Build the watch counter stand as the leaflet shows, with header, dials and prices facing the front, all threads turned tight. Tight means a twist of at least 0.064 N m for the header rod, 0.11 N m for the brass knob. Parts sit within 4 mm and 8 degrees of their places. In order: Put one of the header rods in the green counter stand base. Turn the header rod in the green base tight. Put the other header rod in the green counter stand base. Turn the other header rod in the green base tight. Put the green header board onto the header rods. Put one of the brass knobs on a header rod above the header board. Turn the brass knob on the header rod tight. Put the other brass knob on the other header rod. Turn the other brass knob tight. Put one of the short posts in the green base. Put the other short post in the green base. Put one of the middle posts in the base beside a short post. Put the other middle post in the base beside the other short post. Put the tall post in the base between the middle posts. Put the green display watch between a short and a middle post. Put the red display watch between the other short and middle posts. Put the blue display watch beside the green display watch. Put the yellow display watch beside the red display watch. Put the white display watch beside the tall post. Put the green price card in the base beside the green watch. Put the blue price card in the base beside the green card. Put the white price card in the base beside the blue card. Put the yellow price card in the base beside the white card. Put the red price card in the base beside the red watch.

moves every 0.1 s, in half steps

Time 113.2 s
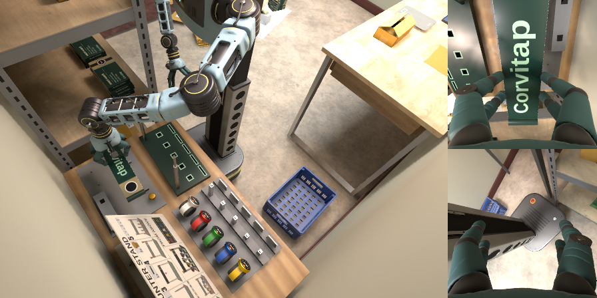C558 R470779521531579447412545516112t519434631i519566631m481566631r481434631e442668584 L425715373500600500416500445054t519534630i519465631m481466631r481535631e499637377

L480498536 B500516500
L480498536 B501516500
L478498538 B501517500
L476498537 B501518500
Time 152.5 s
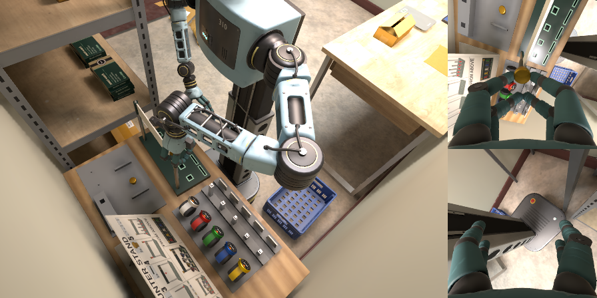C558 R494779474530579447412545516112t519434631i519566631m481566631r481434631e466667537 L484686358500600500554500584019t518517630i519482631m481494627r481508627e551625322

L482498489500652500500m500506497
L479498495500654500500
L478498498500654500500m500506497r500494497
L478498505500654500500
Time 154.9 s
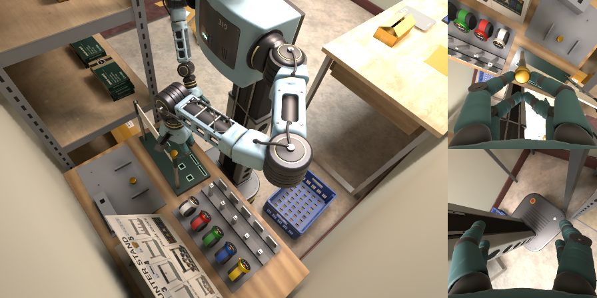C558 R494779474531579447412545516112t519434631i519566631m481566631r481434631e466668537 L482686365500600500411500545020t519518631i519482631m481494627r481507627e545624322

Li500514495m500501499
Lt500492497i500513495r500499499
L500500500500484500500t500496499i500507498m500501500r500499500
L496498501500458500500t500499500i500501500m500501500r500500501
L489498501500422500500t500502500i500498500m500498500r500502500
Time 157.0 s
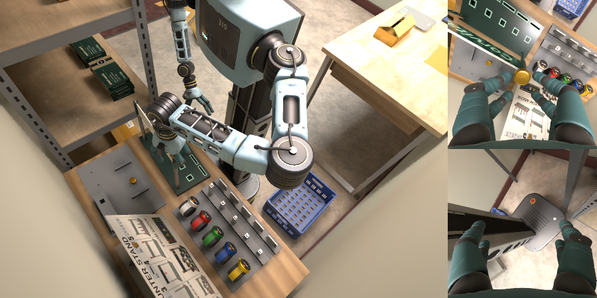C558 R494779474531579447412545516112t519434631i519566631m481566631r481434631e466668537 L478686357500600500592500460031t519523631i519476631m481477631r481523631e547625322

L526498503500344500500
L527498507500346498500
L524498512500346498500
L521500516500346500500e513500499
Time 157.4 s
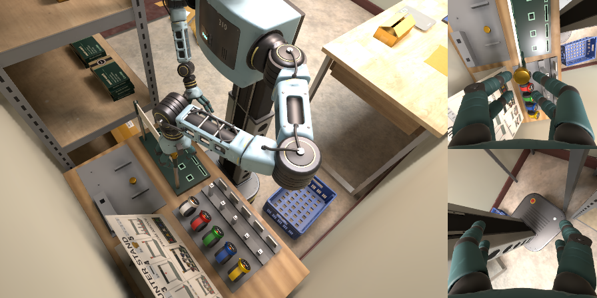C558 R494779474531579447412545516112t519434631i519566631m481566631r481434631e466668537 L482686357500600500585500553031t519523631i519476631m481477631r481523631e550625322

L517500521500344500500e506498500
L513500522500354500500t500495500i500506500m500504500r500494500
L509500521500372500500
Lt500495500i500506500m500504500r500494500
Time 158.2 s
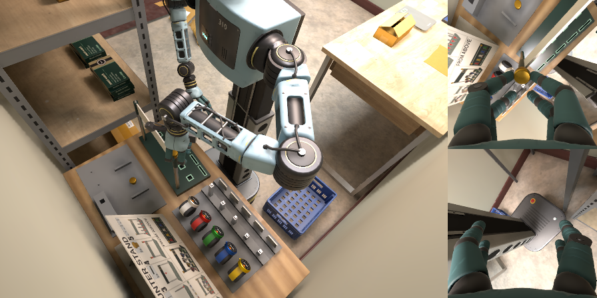C558 R494779474531579447412545516112t519434631i519566631m481566631r481434631e466668537 L484686359500600500530500596021t519518631i519481631m481483630r481514630e551626322

L488500481500646500500t500488495i500520492m500515494r500484493e494492500
L485500484500650500500t500488496i500520492r500490496e494492499
L482498489500652500500i500519493m500505498r500495498e485498500
L479498493500652500500t500489497i500518494m500504499e479498501
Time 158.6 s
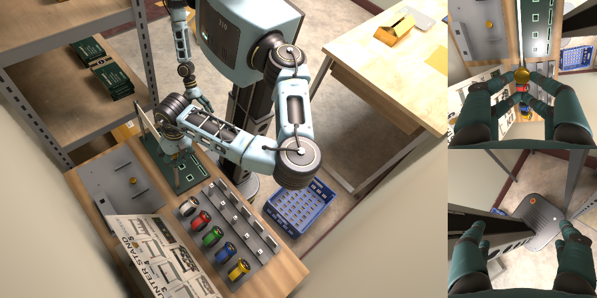C558 R494779474531579447412545516112t519434631i519566631m481566631r481434631e466668537 L482686356500600500589500545019t519517631i519482631m481492627r481505627e550625322

L478498498500654500500t500490497i500517494m500503499r500496499e477498500
L479500503500654500500t500491497i500516494m500502499r500498499e477498500
L479500509500654500500t500492497i500514495m500501500r500499500e473498501
L482500514500652500500t500493498i500513496m500499501r500501501e477498500
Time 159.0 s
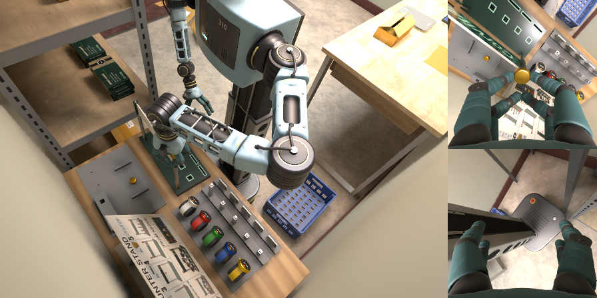C558 R494779474531579447412545516112t519434631i519566631m481566631r481434631e466667537 L478686356500600500593500463020t519517631i519481631m481492627r481505627e546625322

L485500517500652500500t500494498i500512496m500498501r500502501e475498502
L488500522500652500500i500511496e479498501
L494500525500654500500t500495499i500510497m500498501r500502501e477496502
L497500526500654500500
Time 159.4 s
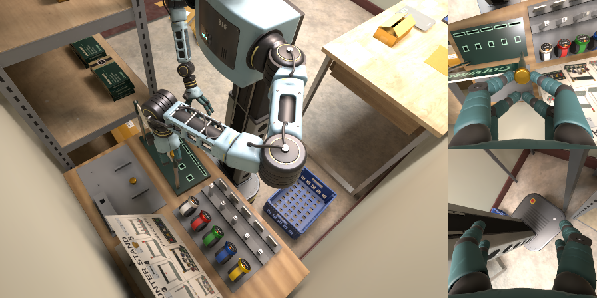C558 R494779474531579447412545516112t519434631i519566631m481566631r481434631e466667537 L475686359500600500534500406020t519518631i519481631m481490629r481507628e542624323

L504500526500652500500t500495498i500509497
L508500525502652500500m500498500r500502500
L513500524502652500500i500508497
L517500521502654500500i500509497m500499500r500501500e502494499
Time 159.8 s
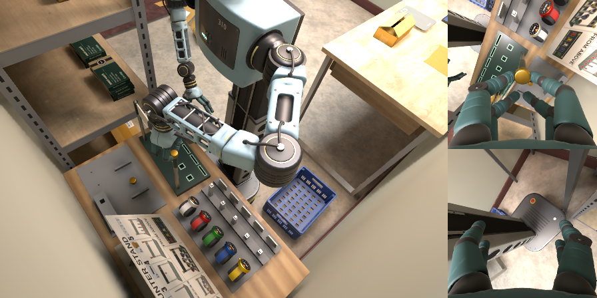C558 R494779474531579447412545516112t519434631i519566631m481566631r481434631e466667537 L475686363500600500463500407021t519518631i519481631m481488629r481508629e540625323

L522500518500652500500t500491498i500513496m500504499r500496499
L526500513500652500500t500489497i500517494m500508497r500492497
L527500509500652500500t500488496m500508497
L526500504500642500500t500490496i500515494m500504498r500496498
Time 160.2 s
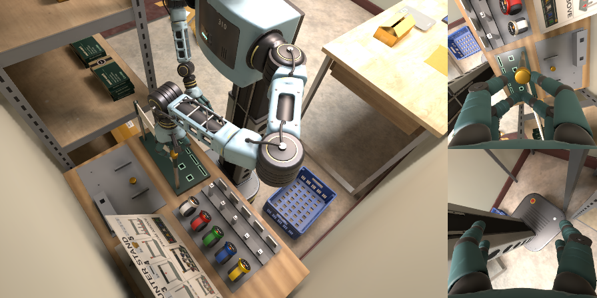C558 R494779474531579447412545516112t519434631i519566631m481566631r481434631e466667537 L478687365500600500406500466020t519518631i519482631m481492628r481505627e541624323

L523500500502626500500t500492497i500512496m500500499r500500499e519496497
L519500499502592500500t500493498i500511497m500498501r500502501
L511500499500556500500i500510497
L506500500t500492498i500512496m500501500r500499500
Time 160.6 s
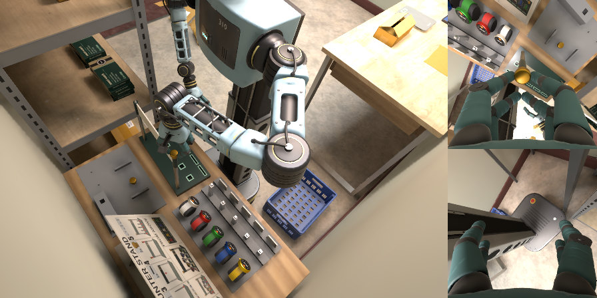C558 R494779474531579447412545516112t519434631i519566631m481566631r481434631e466667537 L481687365500600500405500530020t519518631i519482631m481491628r481506628e544623322

hold
Lr500499499
Lt500493498i500511497m500499500r500501500
L502500500500494500500t500495498i500508497
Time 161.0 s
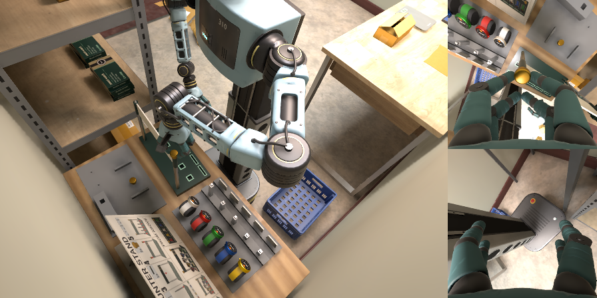C558 R494779474531579447412545516112t519434631i519566631m481566631r481434631e466667537 L481687365500600500407500537020t519518631i519482631m481491628r481506628e544623322

L498500501500472500500t500498499i500503499m500499500r500500501
L493500502500440500500t500501500i500499500r500501500
L487500501500404500500t500503500i500497500m500497500r500503500
L482500499500374500500t500505500i500495500m500495500r500505500e485502500
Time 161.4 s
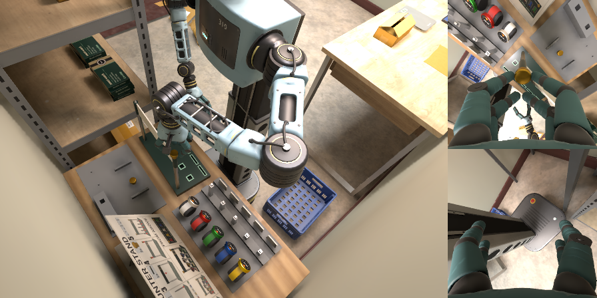C558 R494779474531579447412545516112t519434631i519566631m481566631r481434631e466667537 L480687365501600500401501512024t519520631i519480631m481489628r481507628e543624323

L481500495500356502500t500506500i500494500m500491502r500512502e483496502
L479498493500348502500t500502500i500497499m500491502r500513502
L483498487500346502500i500499500m500492502r500511502
L485498484500346500500
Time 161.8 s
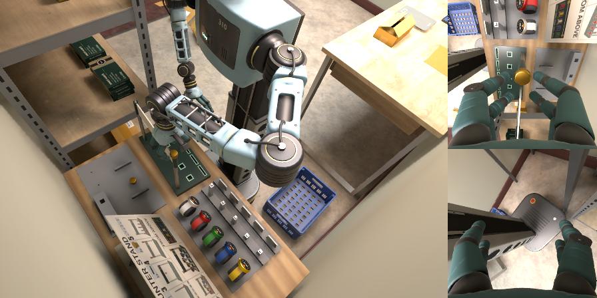C558 R494779474531579447412545516112t519434631i519566631m481566631r481434631e466668537 L477687364500600500423500437033t519524631i519476631m481480630r481520630e540624323

L490498481500346500500m500497501
L493498478500344500500i500501500m500498501r500502501e504502499
L500500477500344500500e511500499
L504500476500344500500e515498498
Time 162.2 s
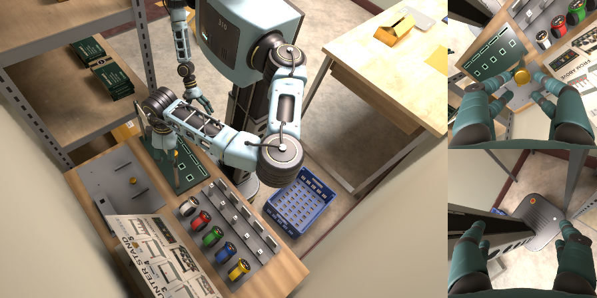C558 R494779474531579447412545516112t519434631i519566631m481566631r481434631e466668537 L475687361500600500497500400032t519524631i519476631m481477631r481523631e541624323

L510500478500346500500e517498498
L516500479500346500500
L518498484500346500500
L522498487500346500500
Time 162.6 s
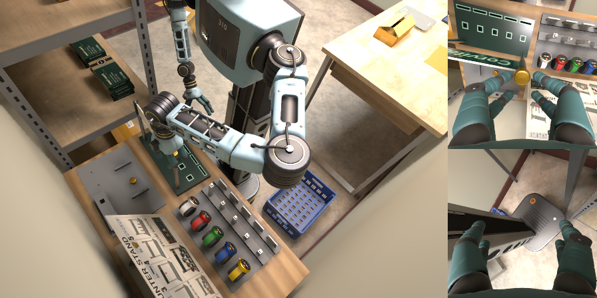C558 R494779474531579447412545516112t519434631i519566631m481566631r481434631e466668537 L477687357500600500580500440032t519524631i519476631m481477631r481524631e544624322

L525500492500344500500
L526500496500344500500e523500500
L527500501500344500500
L525498506500346500500
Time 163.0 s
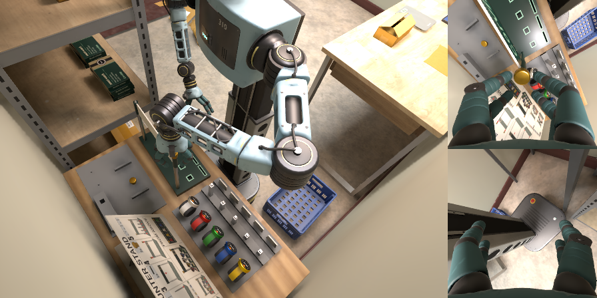C558 R494779474531579447412545516112t519434631i519566631m481566631r481434631e466667537 L481687356500600500598500521032t519524631i519476631m481477631r481524631e548625322

L524498510500346500500
L523498516500346500500
L518500519500344498500e502500500
L515500522500348500500t500495500i500506500m500506500r500495500
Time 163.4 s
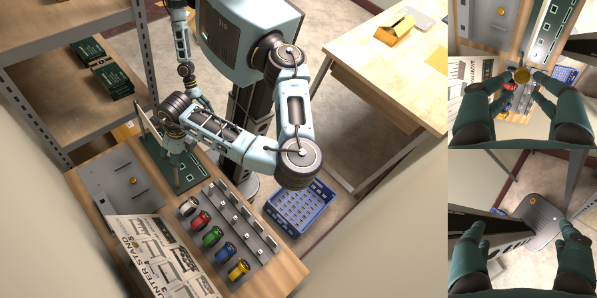C558 R494779474531579447412545516112t519434631i519566631m481566631r481434631e466667537 L484687358500600500548500588031t519524631i519477631m481477631r481523631e551626322

L509500523500364500500
L505500520500392500500t500495500i500506500m500506500r500495500
L504498509500452500500t500499499i500502499m500502499r500498499
L500498498500516500500t500495498i500509497m500508497r500492497
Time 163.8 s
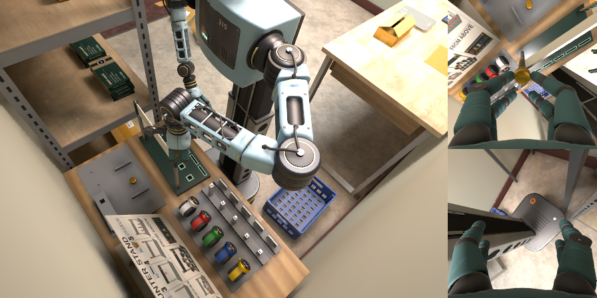C558 R494779474531579447412545516112t519434631i519566631m481566631r481434631e466667537 L484687361500600500498500600023t519520631i519480632m481483631r481518631e550626322

L499498487500578500500t500490496i500516493m500514494r500486494
L496500483500618500500t500488496i500520492m500517493r500483493e504492499
L492498482500640500500m500512495r500488495
L488498482500650500500t500488496i500520492
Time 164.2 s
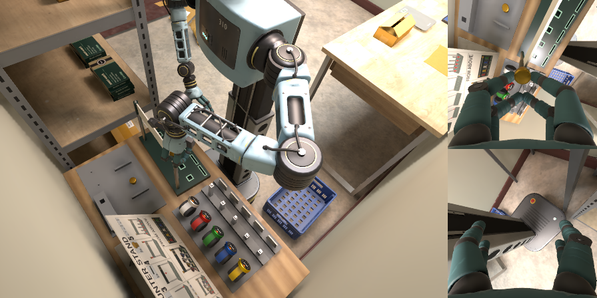C558 R494779474530579447412545516112t519434631i519566631m481566631r481434631e466667537 L484687358500600500548500588020t519518630i519482631m481494626r481507626e550626322

L485498486500652500500
L482498489500654500500m500507497
L481498495500654500500e482492499
L478498498500654500500
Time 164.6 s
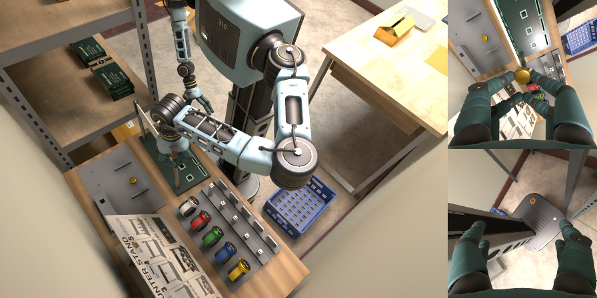C558 R494779474531579447412545516112t519434631i519566631m481566631r481434631e466667537 L481687356500600500597500523020t519518630i519482631m481495627r481507626e549625322

L478498505502652500500
L479498509500652500500
L482500514500652500500
L485500517500652502500e477498502
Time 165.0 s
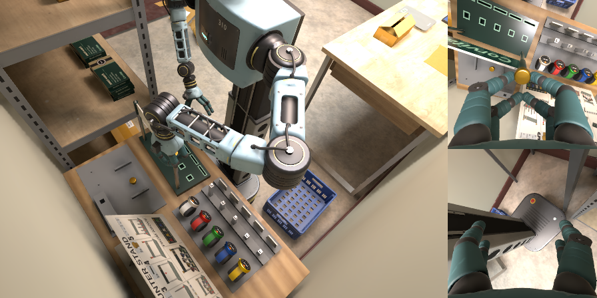C558 R494779474531579447412545516112t519434631i519566631m481566631r481434631e466668537 L476687357500600500576500435019t519518630i519482631m481495627r481507626e545625322

L488498522500654500500e479496501
L494498523500654500500e481496501
L498500524500654500500e485496500
L504500526500652500500e487496501
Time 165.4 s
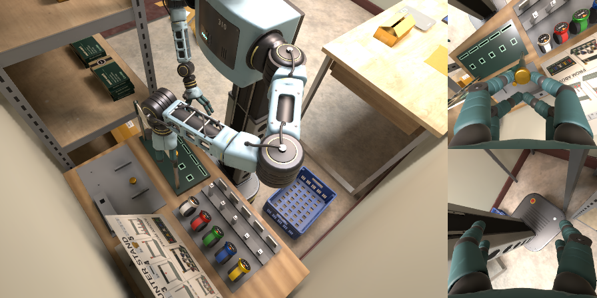C558 R494779474531579447412545516112t519434631i519566631m481566631r481434631e466667537 L475687361500600500502500400019t519518630i519482631m481495627r481507626e541625323

L508498525500652500500e489494501
L513498524500652500500e494494500
L518498519500652500500
L523500516500652500500
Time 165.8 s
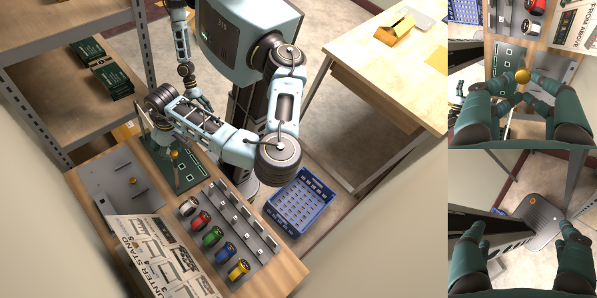C558 R494779474531579447412545516112t519434631i519566631m481566631r481434631e466668537 L476687364500600500427500432019t519518630i519482631m481495627r481507626e540624323

L526500513500652500500
L527500509500650500500
L524498504500634500500e517494496
L521498499500612500500
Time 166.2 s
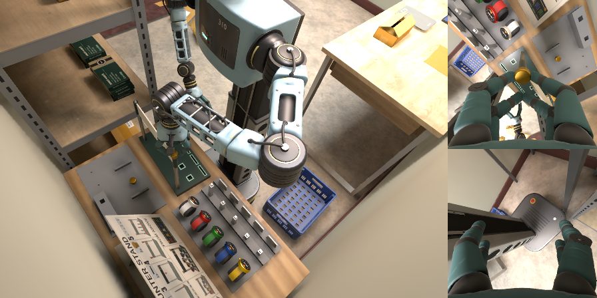C558 R494779474531579447412545516112t519434631i519566631m481566631r481434631e466668537 L479687366500600500400500496019t519518630i519482631m481495627r481507626e542624323

L515498500500574500500
hold
hold
L502500500500504500500
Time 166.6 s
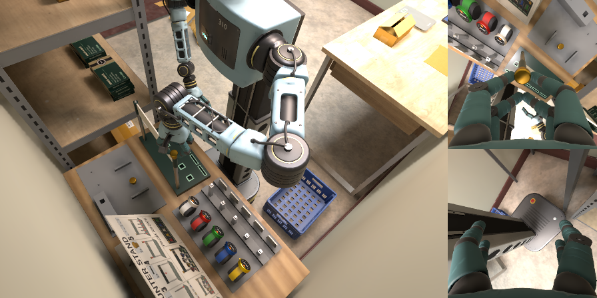C558 R494779474531579447412545516112t519434631i519566631m481566631r481434631e466667537 L481687365500600500404500528019t519518630i519482631m481495627r481507626e544623322

hold
hold
hold
L498498501500470500500t500494499i500510497m500503499r500497499
L494498500500438500500t500499500i500499500m500501500r500501500
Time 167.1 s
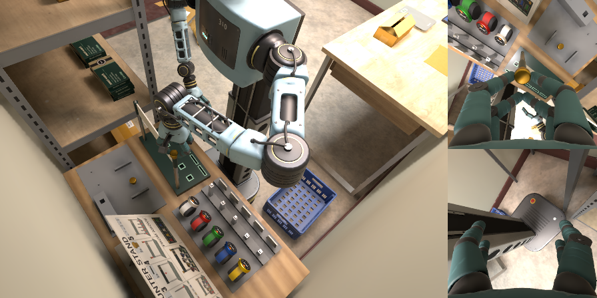C558 R494779474531579447412545516112t519434631i519566631m481566631r481434631e466667537 L481687365500600500403500526020t519518630i519482631m481495627r481507627e543623322

L485498500500398500500t500502500i500498500m500498500r500502500
L482500498500370500500t500504500i500496500m500496500r500504500e483500502
L479500493500352500500m500496500e483498502
L480500489500344500500r500503500
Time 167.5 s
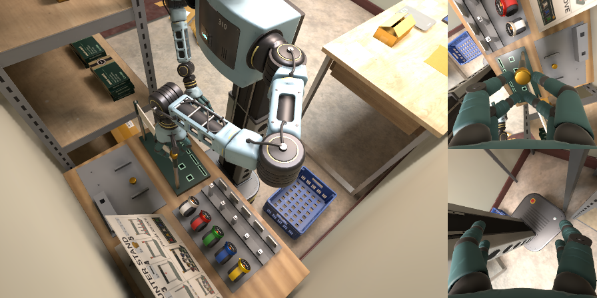C558 R494779474531579447412545516112t519434631i519566631m481566631r481434631e466667537 L478687365500600500407500464027t519522631i519478631m481491627r481510627e541624323

L483500485500340500500m500490502r500508502
L488498482500340500500i500499500m500489503r500510503
L493498478500340500500t500501500i500499500m500489503r500509503e504500499
L498498477500340500500m500493502r500506502
